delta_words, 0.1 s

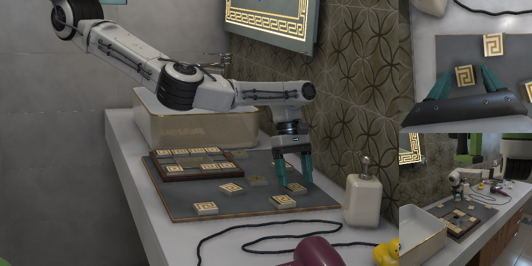R 268 503 1345, 15 94 -31, -90 0 -43, 70. Base. Camera 1349, 1 27 96, 100 -3 0

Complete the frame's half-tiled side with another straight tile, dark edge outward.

R down 6 tipaway 0 close 40
